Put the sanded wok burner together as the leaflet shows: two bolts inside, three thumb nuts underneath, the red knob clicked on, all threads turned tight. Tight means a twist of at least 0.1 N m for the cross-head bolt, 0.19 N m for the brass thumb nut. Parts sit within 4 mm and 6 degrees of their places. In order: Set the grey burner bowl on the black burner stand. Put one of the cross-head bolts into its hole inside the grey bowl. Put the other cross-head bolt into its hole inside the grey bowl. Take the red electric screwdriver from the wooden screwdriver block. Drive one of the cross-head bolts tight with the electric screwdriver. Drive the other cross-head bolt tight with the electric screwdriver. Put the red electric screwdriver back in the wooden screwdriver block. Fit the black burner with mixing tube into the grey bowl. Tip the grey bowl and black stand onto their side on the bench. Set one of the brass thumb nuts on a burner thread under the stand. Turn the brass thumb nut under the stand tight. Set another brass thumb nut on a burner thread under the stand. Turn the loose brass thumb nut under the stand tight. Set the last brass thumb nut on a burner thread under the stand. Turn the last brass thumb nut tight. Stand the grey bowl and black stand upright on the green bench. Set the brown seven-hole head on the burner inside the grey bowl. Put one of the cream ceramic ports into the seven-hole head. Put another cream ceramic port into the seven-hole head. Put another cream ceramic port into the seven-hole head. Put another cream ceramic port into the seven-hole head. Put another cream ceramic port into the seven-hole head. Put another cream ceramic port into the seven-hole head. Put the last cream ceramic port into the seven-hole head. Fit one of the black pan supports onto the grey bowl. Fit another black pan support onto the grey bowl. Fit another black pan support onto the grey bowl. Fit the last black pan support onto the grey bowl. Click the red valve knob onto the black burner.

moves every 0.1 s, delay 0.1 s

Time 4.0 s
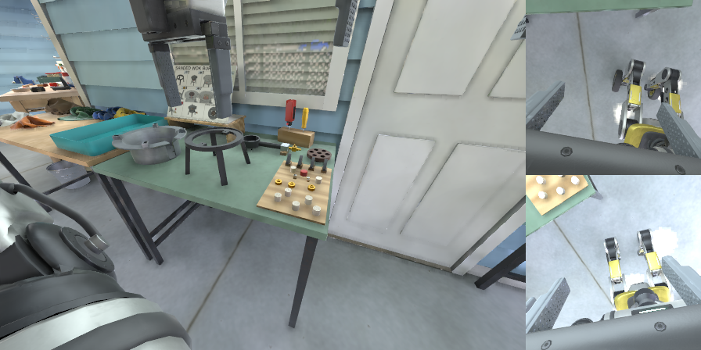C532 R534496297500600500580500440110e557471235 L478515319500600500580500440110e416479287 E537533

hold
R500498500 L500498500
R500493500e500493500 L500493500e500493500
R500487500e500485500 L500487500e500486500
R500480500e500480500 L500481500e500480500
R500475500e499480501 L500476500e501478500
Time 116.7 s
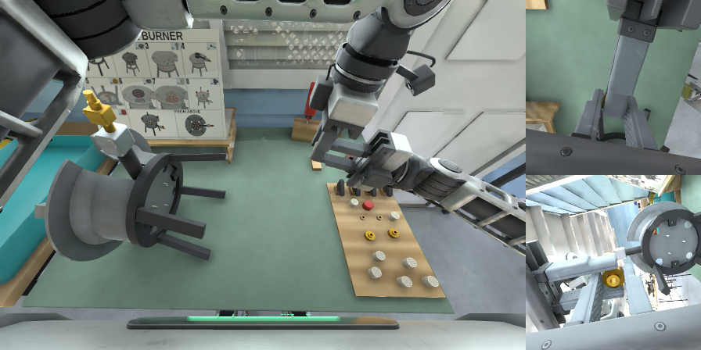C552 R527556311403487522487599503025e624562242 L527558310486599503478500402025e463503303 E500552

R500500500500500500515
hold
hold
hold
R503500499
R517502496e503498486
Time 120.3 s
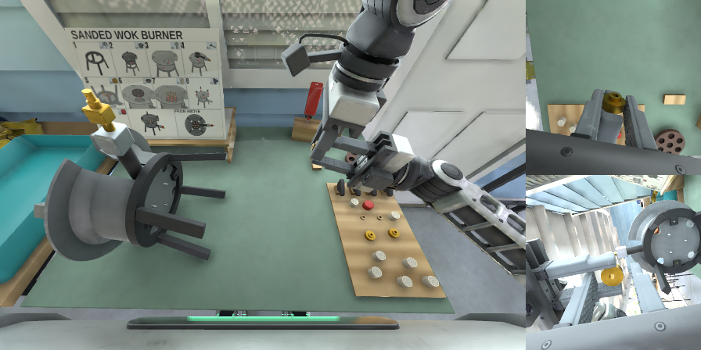C552 R526556310404485522485599504040e617573237 L527558310486599503522500598025e468484291 E500552

hold
R501500500500500500460
hold
hold
hold
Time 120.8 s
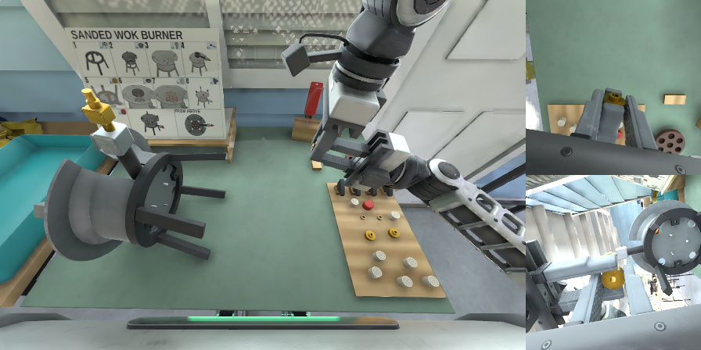C552 R526556310404485522485599504025e617574238 L527558310486599503522500598025e468484291 E500552

L500500500500500500519
hold
hold
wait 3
R498511500 L502487500
R495522500501500500500 L504475500
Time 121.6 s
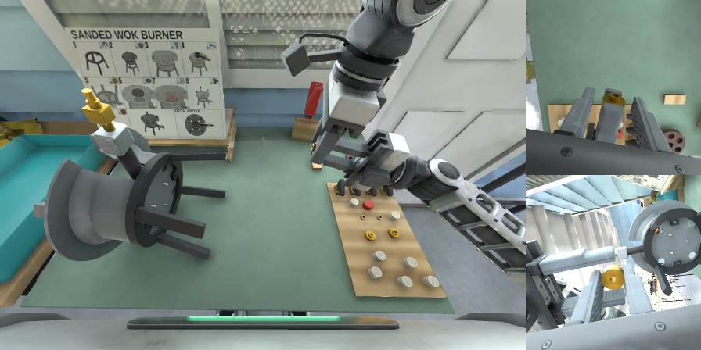C552 R526556310404485522485599504025e617574238 L527558310486599503522500598044e468484291 E500552

R486522498505500499500 L504470499
R476517495509501498500 L503474498
R470515493514502498500 L502484499
R468514493517502498500
R470514493518502497500
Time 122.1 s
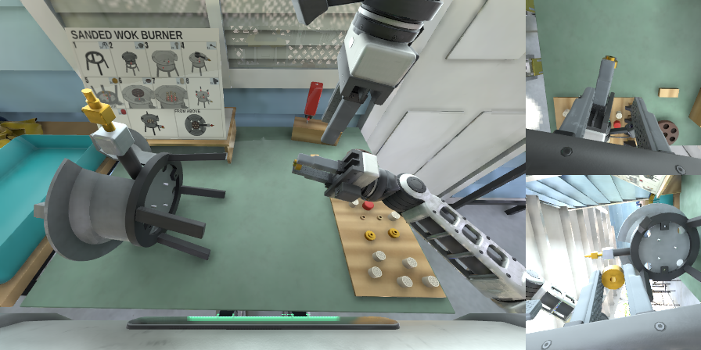C552 R517566309404484521487598517025e609583237 L529545310486599503522500598044e468481288 E500552

R472513493518502497500
R474512494518502497500
R475512494518501497500e480512501
R476511494518501497500e481511501
R477511494519502497500e479511499
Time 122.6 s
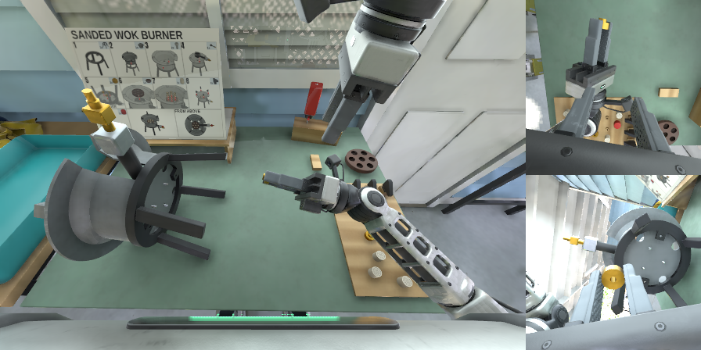C552 R502573305403481518493587549025e596592237 L529546310486599503522500598044e468481288 E500552

R477512495519502498500e479511498
R477512495518502498500e479510499
R477511495518502497500e479509499
R477511494518502497500
R477512494518502497500
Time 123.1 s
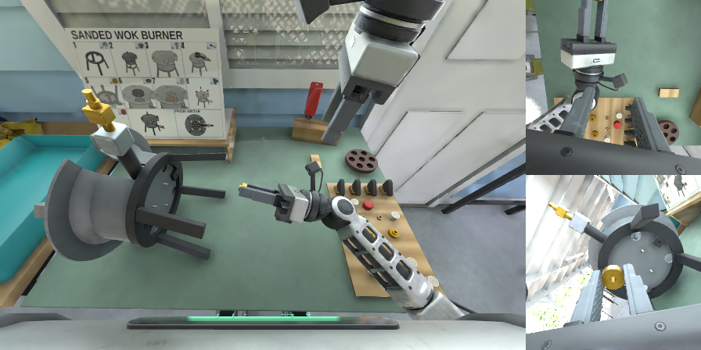C552 R489579302403480515498566576025e585598236 L529546310486599503522500598044e468481288 E500552

R477513494518502497500
R475513494519502497500
R474513494519502497500
R472514494518501497500
R471515493517501498500
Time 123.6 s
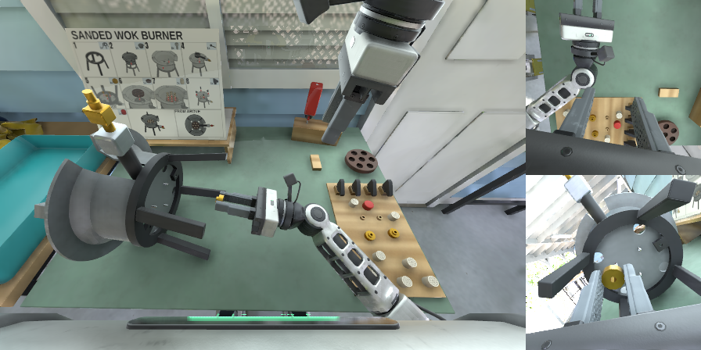C552 R476586299403480512504536593025e573601235 L529546310486599503522500598044e468481288 E500552

R469516493516502498500e478503502
R468516493514502498500e485501508
R469508498509501498500e489500516
R471499501e490500520
R472495502e491499521
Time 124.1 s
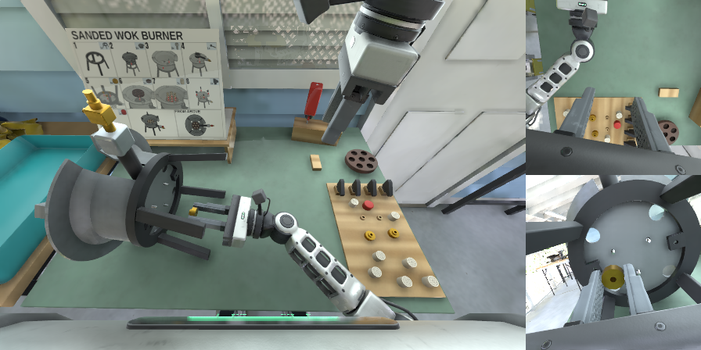C552 R459593296402481509507510599025e562602239 L529546310486599503522500598044e468481288 E500552

R475495502e491498519
R484497502e494498512
Re498499505
L500500500
hold
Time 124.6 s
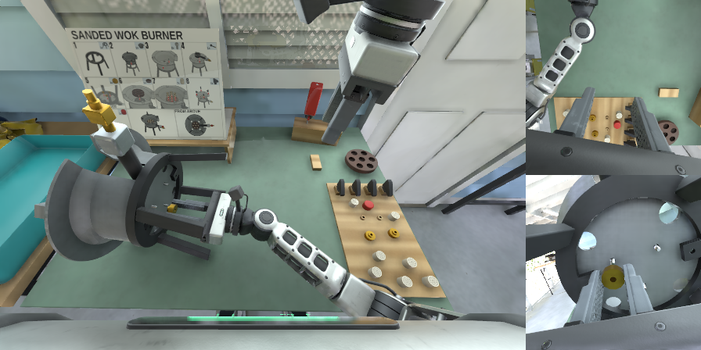C552 R449591297402481509507510599025e559602246 L529546310486599503522500598044e468481288 E500552

hold
R498499500
R496499500
R494498500
R495499500e499499506
R495499500e501499508
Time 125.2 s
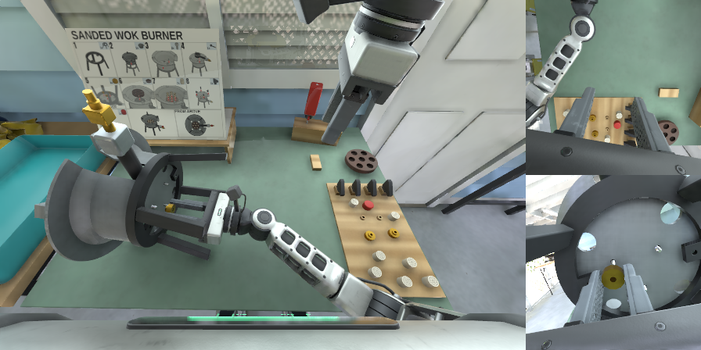C552 R447591297402481509507510599025e557602247 L529546310486599503522500598044e468481288 E500552

R495499501e501499508
R495499501e498499505
R495499501e497499503
R495499500e497499504
R494498500e498499505
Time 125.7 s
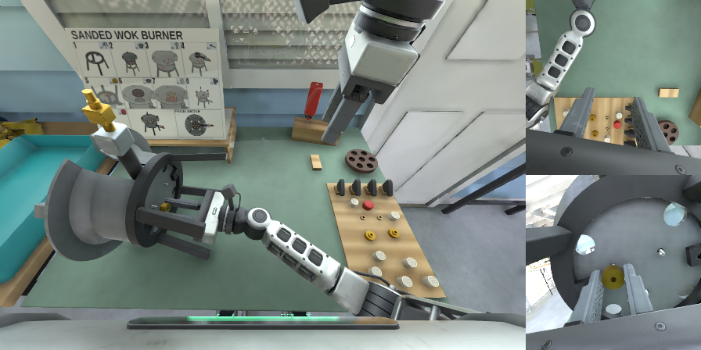C552 R445590297402481509507510599025e557601250 L529546310486599503522500598044e468481288 E500552

R494498500e498499505
R495499500e497499503
R495499501e497499504
R495499501e498499505
R496499500e499499504
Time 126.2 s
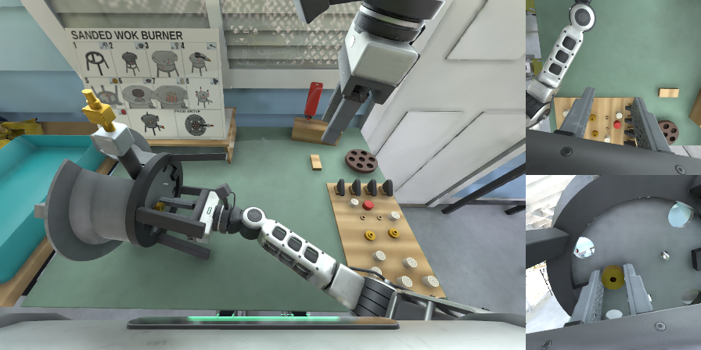C552 R442589297402481509507510599025e556600252 L529546310486599503522500598044e468481288 E500552

Re500499501
hold
hold
R500500500477496502500
R499500500454491504500e508497513
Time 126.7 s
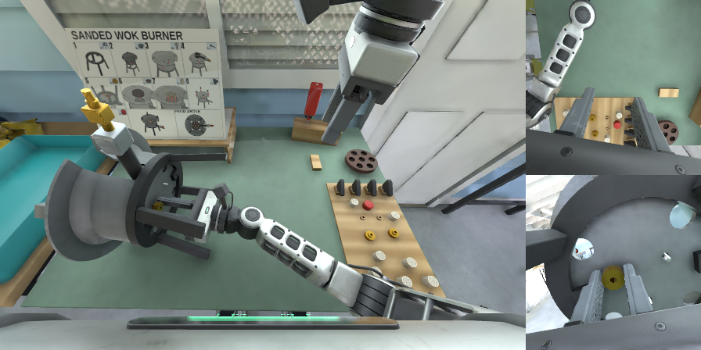C552 R441589298402481509507510599025e555600253 L529546310486599503522500598044e468481288 E500552

R499500500445489505500
R499500500445489505500e509495517
R500500500445489505500
R500501500445489505500
R499501500444489505500
